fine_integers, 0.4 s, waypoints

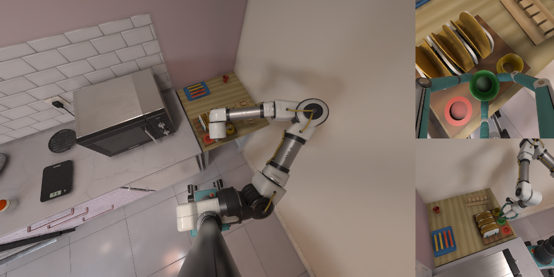R 483 -160 978, 43 -20 -88, -76 -60 -24, 48, tips 0 -31 199, 26 15 199, -26 15 199. Base. Camera 89 -16 1814, 38 -6 -92, -16 -99 0
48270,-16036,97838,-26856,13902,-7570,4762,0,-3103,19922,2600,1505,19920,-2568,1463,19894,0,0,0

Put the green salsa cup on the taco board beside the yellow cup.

47976,-15953,95637,-26898,13871,-7483,3274,0,-2552,19827,2005,962,19741,-2013,1155,19751,4,-2,0
